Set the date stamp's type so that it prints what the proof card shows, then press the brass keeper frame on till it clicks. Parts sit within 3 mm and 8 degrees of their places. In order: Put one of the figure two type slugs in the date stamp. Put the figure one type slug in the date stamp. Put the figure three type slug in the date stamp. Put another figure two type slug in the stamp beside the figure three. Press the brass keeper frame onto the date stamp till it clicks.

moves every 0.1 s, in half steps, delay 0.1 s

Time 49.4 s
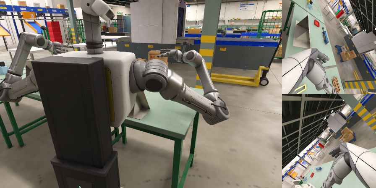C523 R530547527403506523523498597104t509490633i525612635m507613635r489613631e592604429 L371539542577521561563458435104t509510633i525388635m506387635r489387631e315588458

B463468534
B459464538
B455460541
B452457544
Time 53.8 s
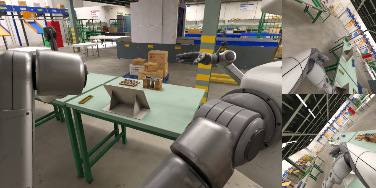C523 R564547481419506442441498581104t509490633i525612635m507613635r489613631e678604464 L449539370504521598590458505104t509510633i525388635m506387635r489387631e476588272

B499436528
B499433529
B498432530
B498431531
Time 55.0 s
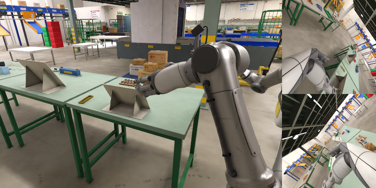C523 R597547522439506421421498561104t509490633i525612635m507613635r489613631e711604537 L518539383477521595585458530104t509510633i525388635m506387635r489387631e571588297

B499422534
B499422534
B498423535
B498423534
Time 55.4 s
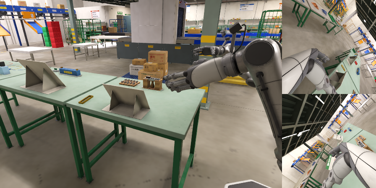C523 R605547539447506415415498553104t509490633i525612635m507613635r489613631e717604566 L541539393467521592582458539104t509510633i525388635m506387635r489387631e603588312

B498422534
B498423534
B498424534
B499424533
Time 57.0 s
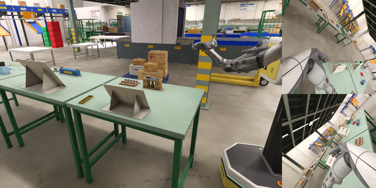C523 R622547606482506402402498518104t509490633i525612635m507613635r489613631e716604672 L615539446436521574562458566104t509510633i525388635m506387635r489387631e702588394

B498446523
B499449522
B499452522
B498455521
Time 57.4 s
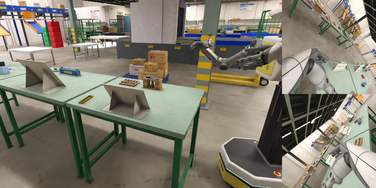C523 R622547619488506401401498512104t509490633i525612635m507613635r489613631e712604691 L626539459431521569557458570104t509510633i525388635m506387635r489387631e717588412

B498457519
B499460517
B499463516
B499466515
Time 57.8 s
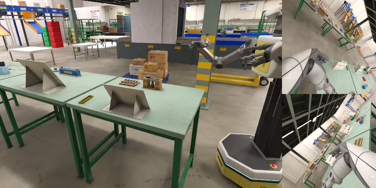C523 R622547628493506400400498507104t509490633i525612635m507613635r489613631e709604702 L634539468427521566554458573104t509510633i525388635m506387635r489387631e725588424

B499469514
B499472513
B499475511
B499479509
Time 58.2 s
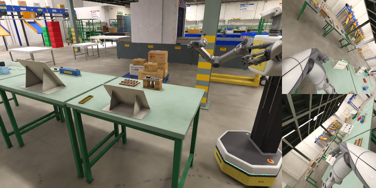C523 R621547636498506400400498502104t509490633i525612635m507613635r489613631e704604716 L640539477425521562550458575104t509510633i525388635m506387635r489387631e734588439

B499482508
B499485507
B499489505
B499492503
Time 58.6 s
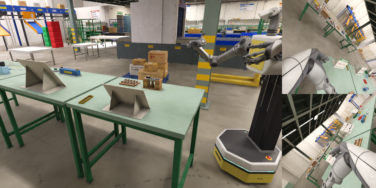C523 R621547639500506400400498500104t509490633i525612635m507613635r489613631e702604721 L643539481423521561549458576104t509510633i525388635m506387635r489387631e738588445

hold
hold
hold
hold
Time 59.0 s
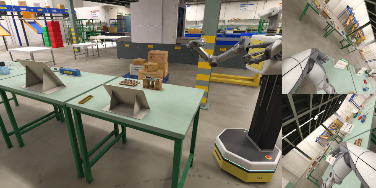C523 R621547640500506400400498500104t509490633i525612635m507613635r489613631e702604722 L643539482423521561549458576104t509510633i525388635m506387635r489387631e738588446

B501498501
B502495503
B503491506
B505487508
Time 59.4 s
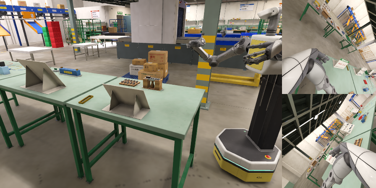C523 R620547640501507400400498499104t509490633i525612635m507613635r489613631e700604723 L644539482423521560548458577104t509510633i525388635m506387635r489387631e739588448

B507482511
B509478514
B510474516
B512471518
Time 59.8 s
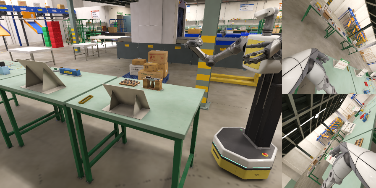C523 R614547644505506400400498495104t509490633i525612635m507613635r489613631e691604730 L645539487420521557545458579104t509510633i525388635m506387635r489387631e741588456

B513467521
B515463523
B516459526
B518456528
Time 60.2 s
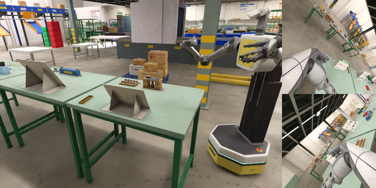C523 R605547649511506401401498488104t509490633i525612635m507613635r489613631e676604740 L646539495417521551539458582104t509510633i525388635m506387635r489387631e744588471

B519453530
B521450531
B522447533
B523444535
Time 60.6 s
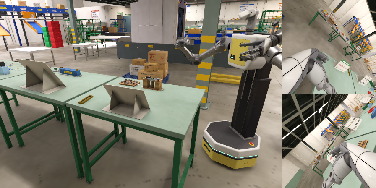C523 R592547656521506402402498479104t509490633i525612635m507613635r489613631e654604753 L647539506412521543532458585104t509510633i525388635m506387635r489387631e747588491

B524442537
B525440538
B526438540
B527436541
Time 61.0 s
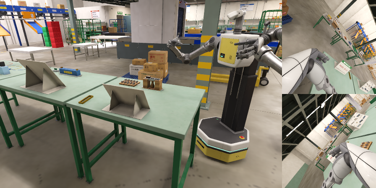C523 R575547662532506405405498468104t509490633i525612635m507613635r489613631e625604766 L647539519408521533522458588104t509510633i525388635m506387635r489387631e748588516

B528434542
B528433542
B529432543
B530430544
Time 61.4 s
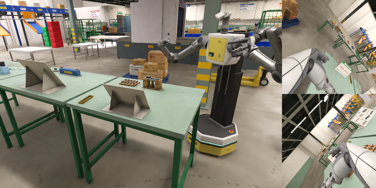C523 R555547667543506410410498456104t509490633i525612635m507613635r489613631e592604776 L645539534404521521510458590104t509510633i525388635m506387635r489387631e746588544

B530430544
B530430544
B530430545
B530429545
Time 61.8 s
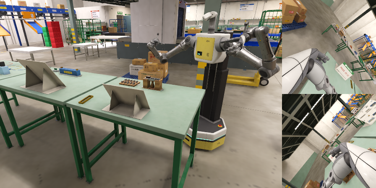C523 R534547669555506417417498445104t509490633i525612635m507613635r489613631e556604782 L640539549403521508498458591104t509510633i525388635m506387635r489387631e739588572

B529430544
B529431544
B529432544
B529433543
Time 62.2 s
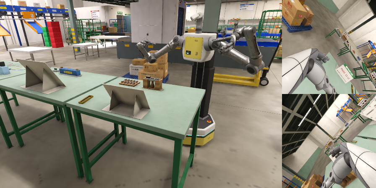C523 R513547668566506425425498434104t509490633i525612635m507613635r489613631e520604783 L634539564402521495486458590104t509510633i525388635m506387635r489387631e729588599

B528434542
B527435541
B526437539
B526439538
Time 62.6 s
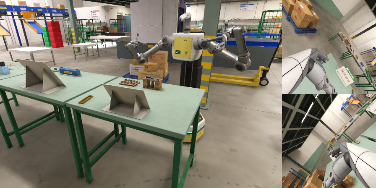C523 R494547665574506433433498425104t509490633i525612635m507613635r489613631e487604780 L627539576404521483475458587104t509510633i525388635m506387635r489387631e717588623

B525442537
B523444536
B522447534
B521449532
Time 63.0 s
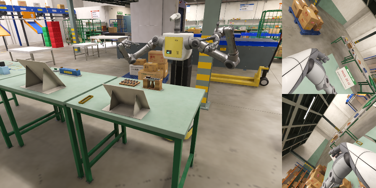C523 R477547660581506442442498419104t509490633i525612635m507613635r489613631e458604773 L619539586406521473466458584104t509510633i525388635m506387635r489387631e704588643

B520452530
B518456528
B516459526
B515462523
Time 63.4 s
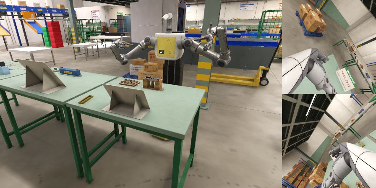C523 R466547655585506448448498415104t509490633i525612635m507613635r489613631e441604768 L613539593408521466460458581104t509510633i525388635m506387635r489387631e695588654

B514466521
B512470519
B510474517
B509478514
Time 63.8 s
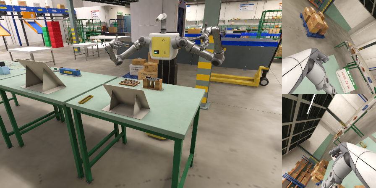C523 R456547651589506454454498411104t509490633i525612635m507613635r489613631e421604760 L607539598411521460454458578104t509510633i525388635m506387635r489387631e683588666

B507482511
B505486509
B504490506
B502494504
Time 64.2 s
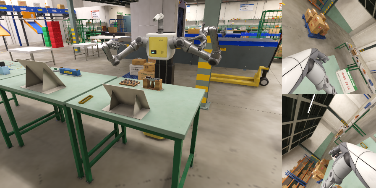C523 R453547649590506456457498410104t509490633i525612635m507613635r489613631e414604757 L605539600412521457452458577104t509510633i525388635m506387635r489387631e679588670

hold
hold
hold
hold
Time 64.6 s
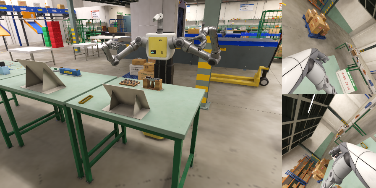C523 R453547649590506457457498410104t509490633i525612635m507613635r489613631e414604757 L605539601412521457452458577104t509510633i525388635m506387635r489387631e678588671

hold
hold
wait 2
E505500
E523500
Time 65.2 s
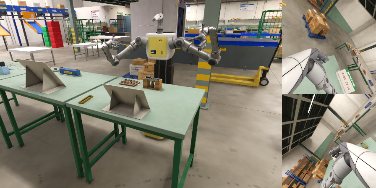C523 R453547649590506457457498410104t509490633i525612635m507613635r489613631e414604757 L605539601412521457452458577104t509510633i525388635m506387635r489387631e678588671

E552499
E585498
E615497
E636496
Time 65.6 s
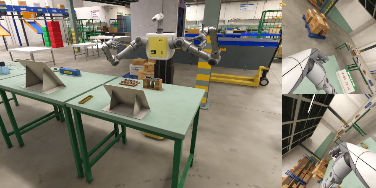C523 R453547649590506457457498410104t509490633i525612635m507613635r489613631e414604757 L605539601412521457452458577104t509510633i525388635m506387635r489387631e678588671

E646496
E644496
E629497
E603497
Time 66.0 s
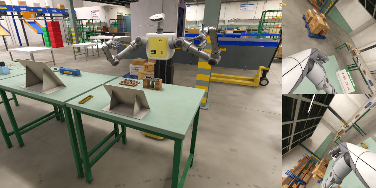C523 R453547649590506457457498410104t509490633i525612635m507613635r489613631e414604757 L605539601412521457452458577104t509510633i525388635m506387635r489387631e678588671

E568498
hold
hold
hold
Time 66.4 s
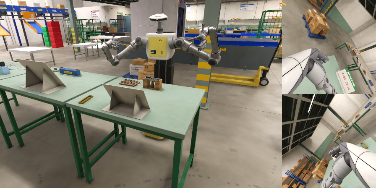C523 R453547649590506457457498410104t509490633i525612635m507613635r489613631e414604757 L605539601412521457452458577104t509510633i525388635m506387635r489387631e678588671

hold
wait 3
Ri499500500m500498500
Ri497500500m499479498r500489501
Ri494500500m498453484r499455493
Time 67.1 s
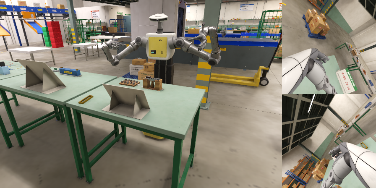C523 R453547649590506457457498410103t509490633i524612635m506606635r489610632e414604757 L605539601412521457452458577104t509510633i525388635m506387635r489387631e678588671

Ri493500500m500442458r499437468
Rm501460454r500448443
Rm502484468r500477450
Rm501496488r501495478
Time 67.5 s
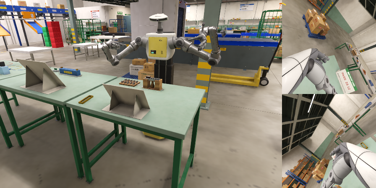C523 R453547649590506457457498410073t509490633i517611635m506548587r488543579e414604757 L605539601412521457452458577104t509510633i525388635m506387635r489387631e678588671

Rm500499493r501500493
Rt500502501i499500500m500500495
R501504502t501506501i500496501
R504510500t502509501i500493501
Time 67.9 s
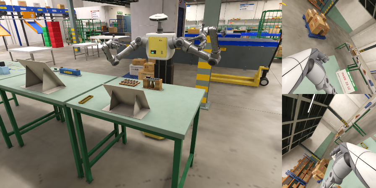C523 R453547649590506457457498410071t509492633i516609635m507547580r489543572e414604757 L605539601412521457452458577104t509510633i525388635m506387635r489387631e678588671

R513524498502500504500t502510500i500491500
R520540495504500509500i500490499
R530558492508500516500i500490499
R537572488512502525500t501502499i500490500
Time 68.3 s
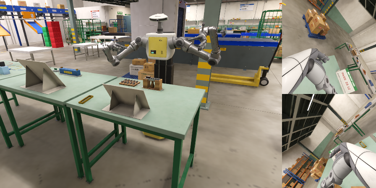C523 R457556647589514457457498410053t511502634i517596635m507547580r489543572e415606758 L605539601412521457452458577104t509510633i525388635m506387635r489387631e678588671

R540578487515502530500t501505500i500490500
R540580487516500532500t502509500i500490500
R540582487516500532500t502510500i500490500
R540582487517502534500t502511500i500495500e492486479
